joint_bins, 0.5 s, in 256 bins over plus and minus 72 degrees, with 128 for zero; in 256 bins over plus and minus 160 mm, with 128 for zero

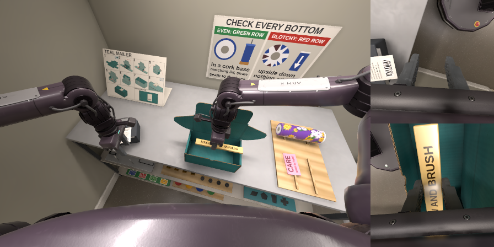R joints 96 35 -113 108 -71 3 86, 416 -128 144, -7 1 -100, 97 -24 -7, 29. L joints 99 64 -112 117 -75 6 54, 382 252 171, -10 -11 -99, -99 -3 11, 41. Torso joints 825. Base. Head 0 54. Camera 129 1 706, 58 0 -82, 0 -100 0

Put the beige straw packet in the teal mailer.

127 123 129 124 128 130 129 63 128 128 128 128 128 128 128 94 128 128 128 128 128 128
